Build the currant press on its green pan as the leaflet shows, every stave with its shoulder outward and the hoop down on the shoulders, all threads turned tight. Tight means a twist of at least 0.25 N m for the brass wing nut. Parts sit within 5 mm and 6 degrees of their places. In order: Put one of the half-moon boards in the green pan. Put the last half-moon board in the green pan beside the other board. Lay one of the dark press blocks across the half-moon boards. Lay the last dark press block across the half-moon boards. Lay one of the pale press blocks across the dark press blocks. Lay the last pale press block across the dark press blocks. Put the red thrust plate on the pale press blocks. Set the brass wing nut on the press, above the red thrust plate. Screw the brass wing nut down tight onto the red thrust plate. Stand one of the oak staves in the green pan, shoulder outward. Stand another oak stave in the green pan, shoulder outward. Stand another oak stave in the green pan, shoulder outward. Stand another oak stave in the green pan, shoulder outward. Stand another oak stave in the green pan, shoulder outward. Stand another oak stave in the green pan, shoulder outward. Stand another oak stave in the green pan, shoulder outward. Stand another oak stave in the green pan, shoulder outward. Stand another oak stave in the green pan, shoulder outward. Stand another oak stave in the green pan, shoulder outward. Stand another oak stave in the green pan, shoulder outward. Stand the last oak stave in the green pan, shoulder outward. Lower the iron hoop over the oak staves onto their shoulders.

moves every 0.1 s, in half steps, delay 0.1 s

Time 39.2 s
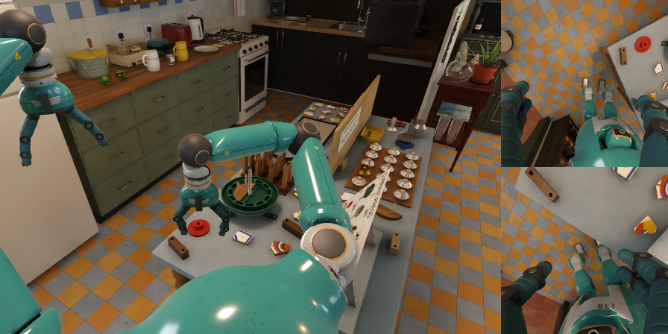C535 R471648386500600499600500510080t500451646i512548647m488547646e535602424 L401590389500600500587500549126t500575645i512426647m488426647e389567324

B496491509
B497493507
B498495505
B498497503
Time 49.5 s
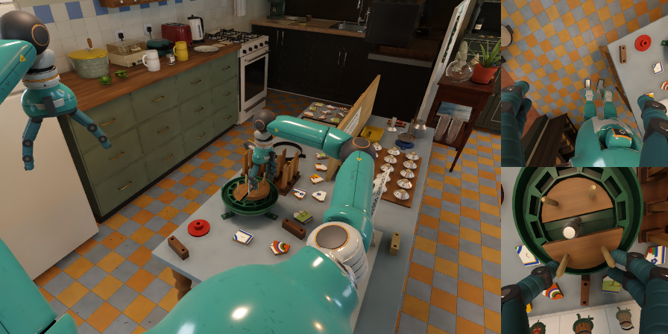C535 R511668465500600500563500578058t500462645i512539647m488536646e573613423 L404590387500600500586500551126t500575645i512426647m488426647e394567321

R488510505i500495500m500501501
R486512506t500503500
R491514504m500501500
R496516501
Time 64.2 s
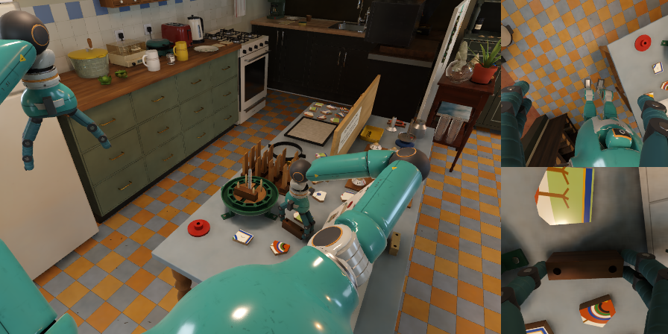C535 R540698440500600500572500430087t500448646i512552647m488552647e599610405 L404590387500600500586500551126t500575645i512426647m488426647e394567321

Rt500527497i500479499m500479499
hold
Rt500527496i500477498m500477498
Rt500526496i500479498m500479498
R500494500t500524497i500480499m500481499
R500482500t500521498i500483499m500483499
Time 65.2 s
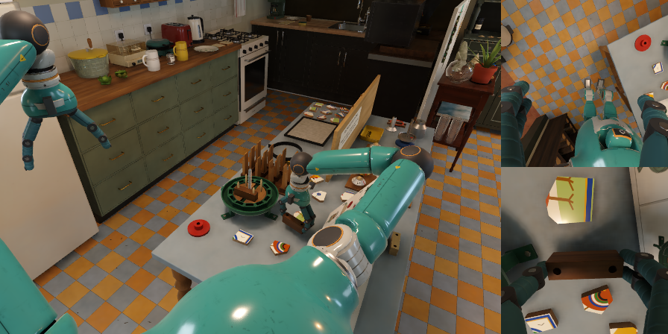C535 R539690441500600500572500430083t500450646i512550647m488550647e600608404 L404590387500600500586500551126t500575645i512426647m488426647e394567321

R482418563500492500500t500513500i500490500e473494523
R479438567500490500500
R469450572500490500500
R450454579500488500500t500515500
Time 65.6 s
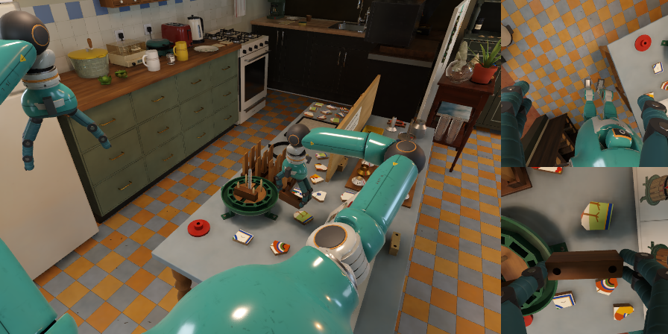C535 R536672453500600499576500435083t500450646i512550647m488550647e595607408 L404590387500600500586500551126t500575645i512426647m488426647e394567321

R429460580500486500500
R410472574502484501500
R405482562502484499500t500515499i500489500m500489500
R412490548502486499500
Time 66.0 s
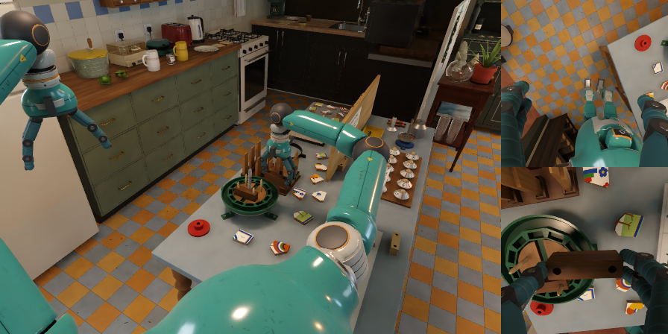C535 R518663472499600499583500444083t500450646i512550647m488550647e571612423 L404590387500600500586500551126t500575645i512426647m488426647e394567321

R430496532502490501500
R453498520502494501500
R474500509
R491500504
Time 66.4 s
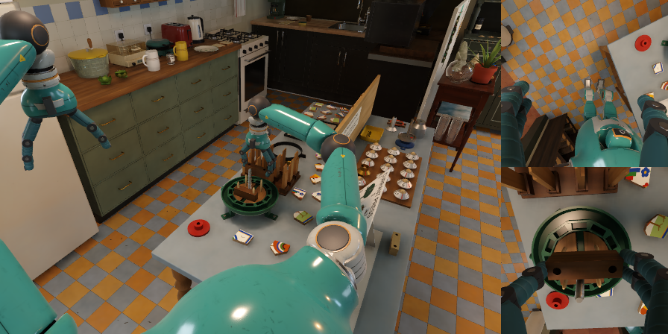C535 R506663478500600499587500450083t500450646i512550647m488550647e559613427 L404590387500600500586500551126t500575645i512426647m488426647e394567321

hold
hold
hold
R499508496500498500500
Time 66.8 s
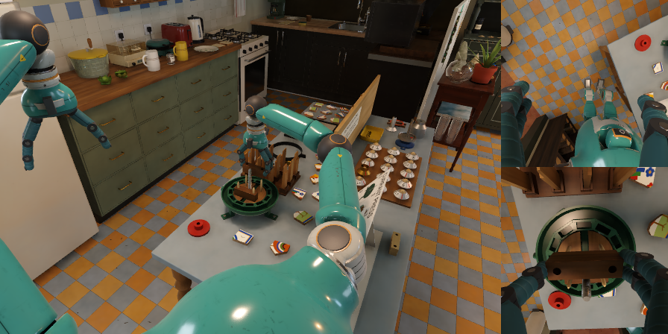C535 R504663478500600500587500450083t500450646i512550647m488550647e558613427 L404590387500600500586500551126t500575645i512426647m488426647e394567321

R498514493500496500500e507498498
R497516495500496500500
R498516499
R500520500
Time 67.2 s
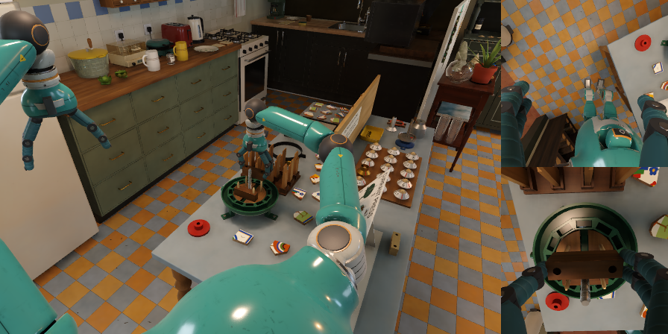C535 R504665477500600500588500452083t500450646i512550647m488550647e559613427 L404590386500600500586500551126t500575645i512426647m488426647e394567321

R500522500
R500530500
R500536500
R500538500
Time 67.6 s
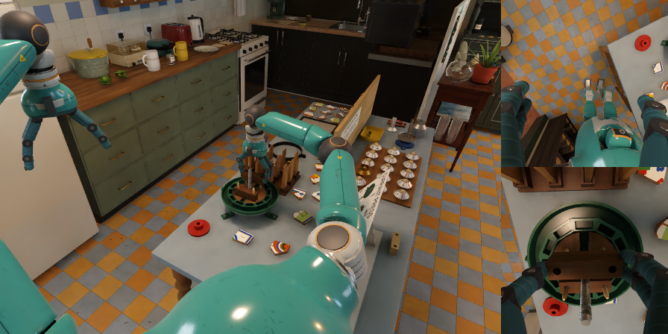C535 R504671477500600500588500452083t500450646i512550647m488550647e559615427 L404590386500600500586500551126t500575645i512426647m488426647e394567321

R500536500
R500532500
R500524500
R500512500
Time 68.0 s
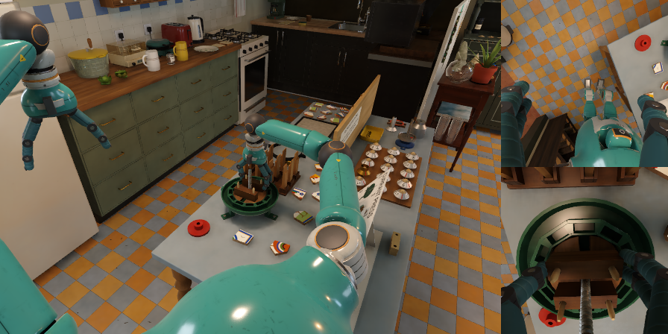C535 R504679477500600500588500452083t500450646i512550647m488550647e559618427 L404590387500600500586500551126t500575645i512426647m488426647e394567321

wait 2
Rt500508500i500494500m500494500
Rt500501500i500500501m500500501
Rt500499500i500502500m500502500
Rt500497500i500503500m500503500
Rt500496500i500503500m500503500
R500498500t500491500i500507500m500507500
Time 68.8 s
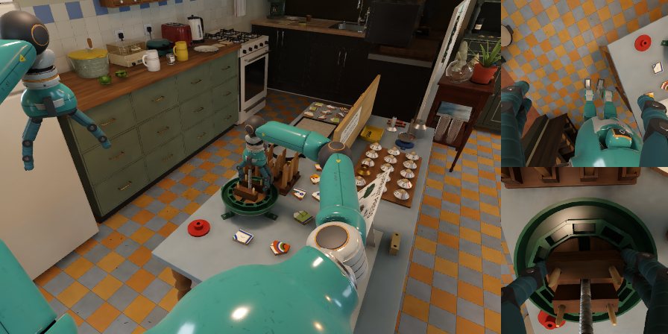C535 R504679477500600500588500452088t500447646i512553647m488553647e559619427 L404590387500600500586500551126t500575645i512426647m488426647e394567321

R500490500t500491500i500508500m500508500
R500476500
R500454500
R501432496
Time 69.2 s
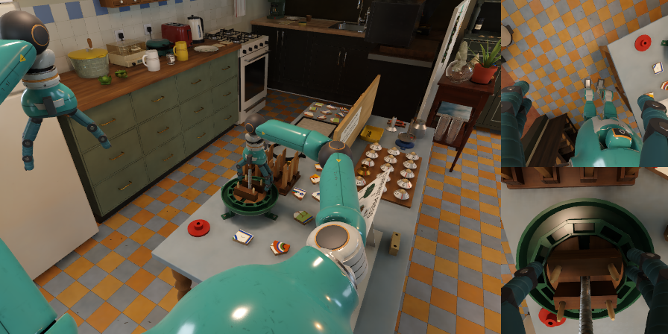C535 R504677477500600500588500452104t500439646i512560647m488560647e559618427 L404590387500600500586500551126t500575645i512426647m488426647e394567321

R504414485
R509402469
R515402454
R519406441
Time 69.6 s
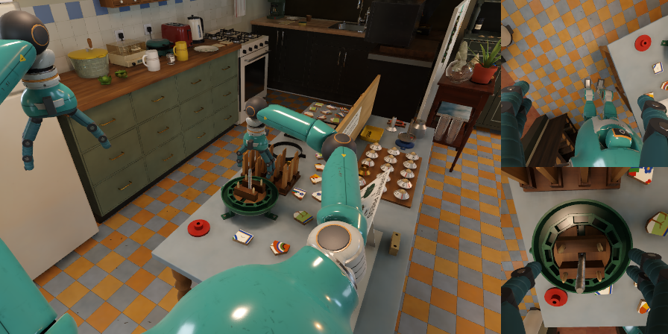C535 R505656473500600500588500452106t500438646i512561647m488561647e563608425 L404590387500600500586500551126t500575645i512426647m488426647e394567321

R520408437
R519412439
R517422447
R515436456e515472484
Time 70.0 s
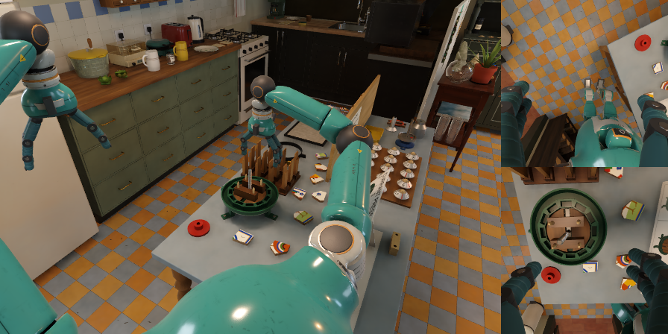C535 R510637460500600500588500452106t500438646i512561647m488561647e570601421 L404590386500600500586500551126t500575645i512426647m488426647e394567321

R510456472e510472486
R505474483
R502490492
hold
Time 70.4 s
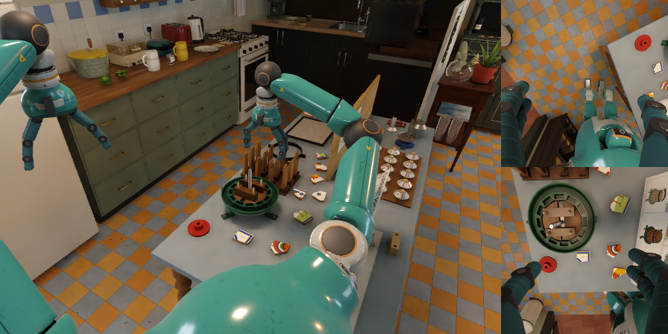C535 R512628454500600500588500452106t500438646i512561647m488561647e572597419 L404590386500600500586500551126t500575645i512426647m488426647e394567321

hold
R500500500 B498500501
B493498503
B485495506
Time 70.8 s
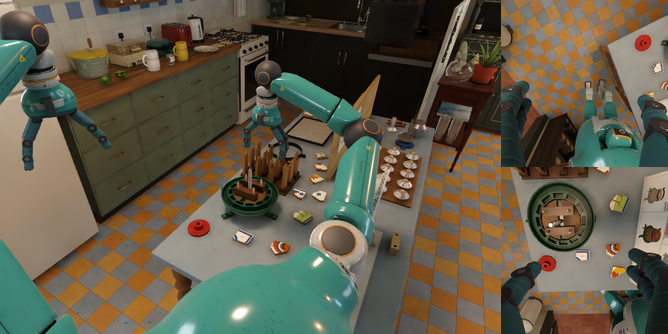C535 R511628454500600500588500452106t500438646i512561647m488561647e572597419 L404590386500600500586500552126t500575645i512426647m488426647e394567321

B477493510
B469491514
B462489517
B455487519
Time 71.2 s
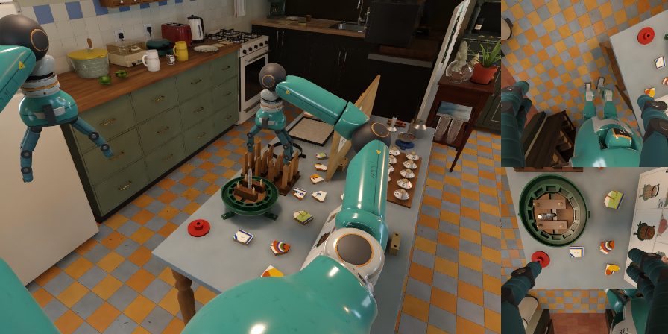C535 R516628445500600500590500456106t500438646i512561647m488561647e577597412 L411590373500600500583500555126t500575645i512426647m488426647e404567307

B450485521
B445483524
B440482526
B437481527
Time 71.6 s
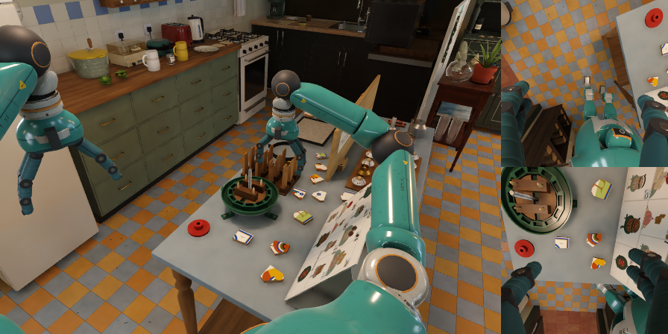C535 R523628431500600500592500461106t500438646i512561647m488561647e585597404 L423590353500600500580500560126t500575645i512426647m488426647e417567290

B435480528
B434479529
B433479529
B433479529
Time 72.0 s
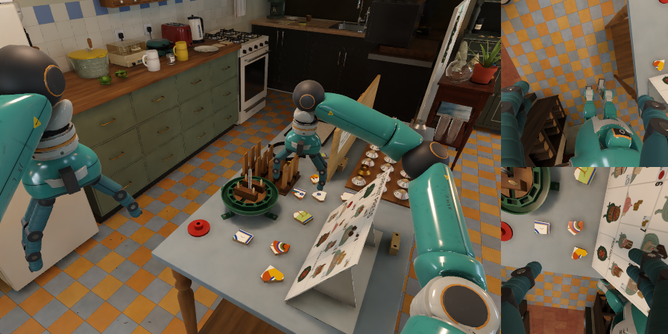C535 R535628413500600500595500470106t500438646i512561647m488561647e599597391 L441590326500600500574500567126t500575645i512426647m488426647e441567263

B435480529
B437481528
B440482526
B444483524
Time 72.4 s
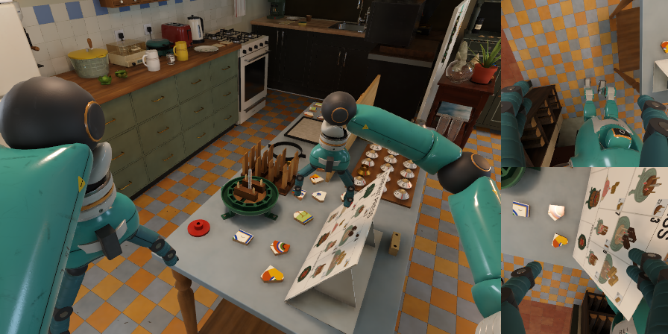C535 R548628395500600500598500478106t500438646i512561647m488561647e613597380 L462590301500600500568500573126t500575645i512426647m488426647e468567238

B450484522
B455486520
B461488517
B468491514
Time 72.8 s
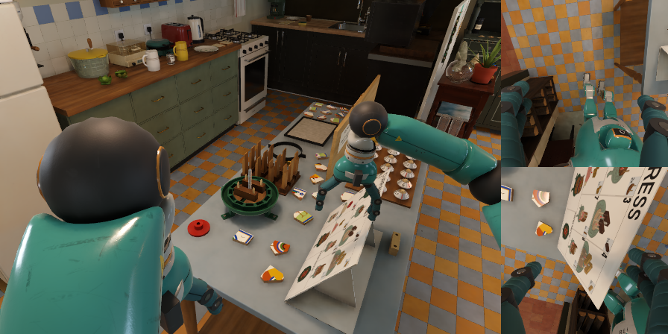C535 R559628384500600500599500484106t500438646i512561647m488561647e626597372 L480590284500600500563500577126t500575645i512426647m488426647e490567221

B476493510
B483495507
B491498504
hold
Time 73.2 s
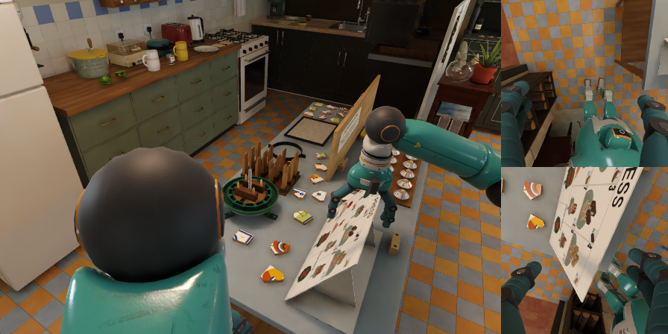C535 R564628378500600500599500487106t500438646i512561647m488561647e632597368 L488590276500600500561500579126t500575645i512426647m488426647e502567212

hold
hold
hold
hold
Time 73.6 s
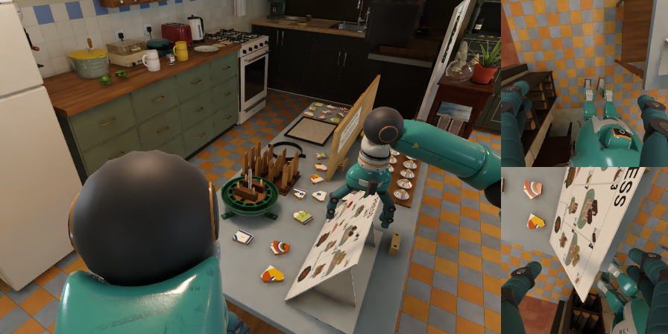C535 R563628378500600500599500487106t500438646i512561647m488561647e632597368 L487590276500600500561500579126t500575645i512426647m488426647e502567212

hold
hold
hold
hold
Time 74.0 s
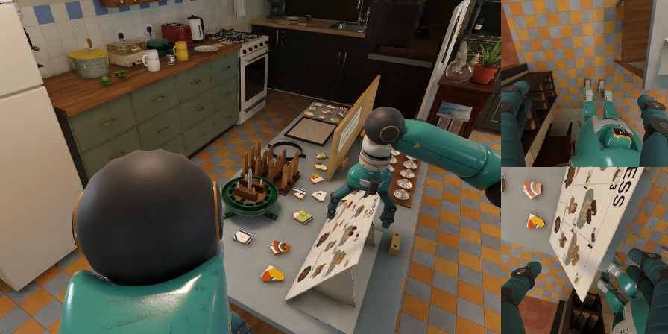C535 R563628378500600500599500487106t500438646i512561647m488561647e632597368 L487590276500600500561500579126t500575645i512426647m488426647e502567212

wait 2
B500498501
B499495502
B498492504
B498490505
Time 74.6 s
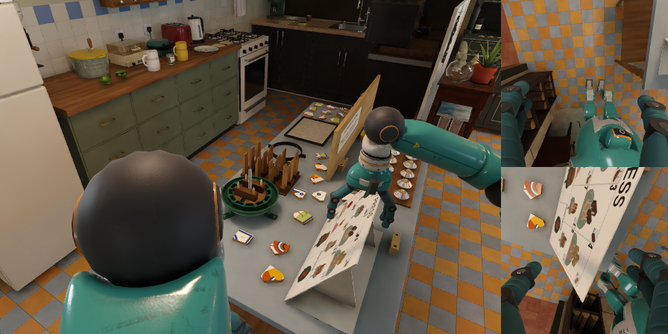C535 R563628379500600500599500487106t500438646i512561647m488561647e632597368 L488590276500600500561500579126t500575645i512426647m488426647e503567212

B498487505
B497485506
B496482508
B496480509
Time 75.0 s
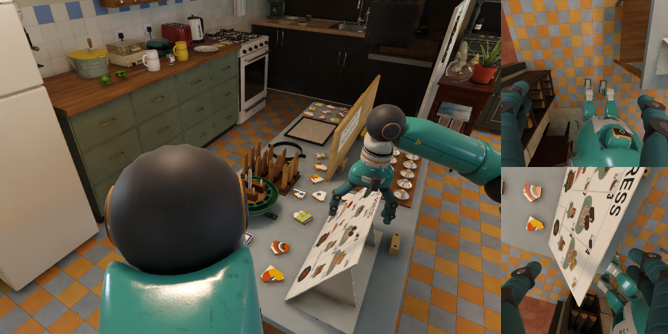C535 R566628382500600500599500489106t500438646i512561647m488561647e635597374 L492590279500600500559500580126t500575645i512426647m488426647e509567215

B496478510
B495476511
B495474512
B495472512
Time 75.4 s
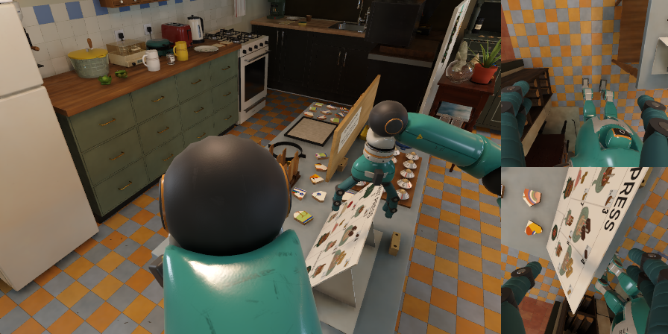C535 R568628387500600500600500492106t500438646i512561647m488561647e637597379 L497590281500600500557500582126t500575645i512426647m488426647e516567217

B494470513
B494469514
B494467515
B493466515
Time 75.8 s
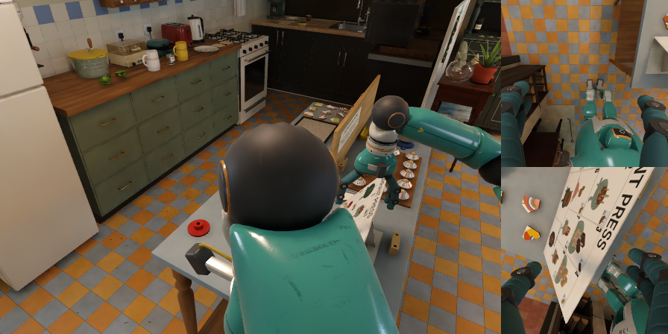C535 R572628394500600500600500496106t500438646i512561647m488561647e641597389 L505590285500600500554500584126t500575645i512426647m488426647e526567222

B493464516
B493463516
B493462517
B492462517
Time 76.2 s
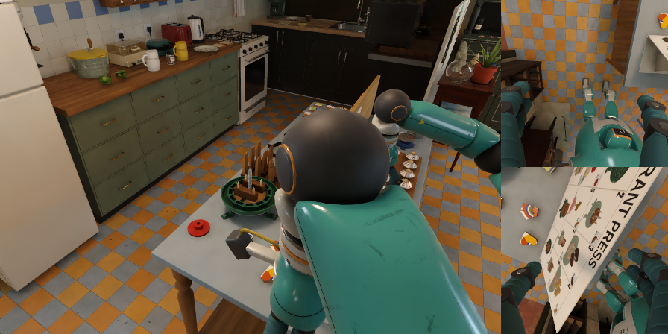C535 R576628402500600500600500501106t500438646i512561647m488561647e646597401 L515590291500600500550500587126t500575645i512426647m488426647e539567229

B492461518
B493460518
B493460518
B492460517
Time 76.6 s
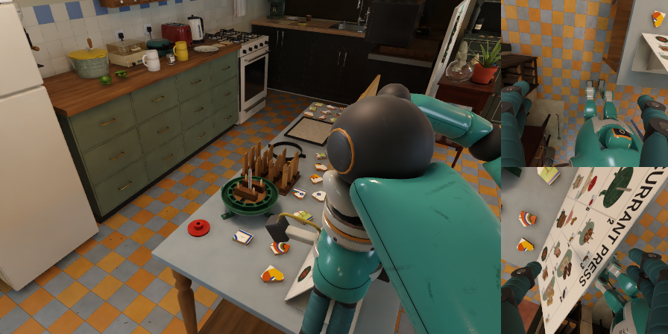C535 R580628412500600500600500506106t500438646i512561647m488561647e650597415 L525590297500600500545500589126t500575645i512426647m488426647e552567237

B492460517
B493460518
B493461518
B493461517
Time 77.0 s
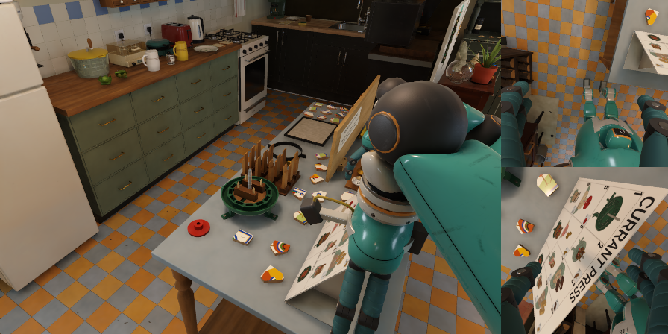C535 R584628422500600500599500512106t500438646i512561647m488561647e653597429 L535590305500600500540500592126t500575645i512426647m488426647e565567246

B492462517
B492463517
B493464516
B494465515
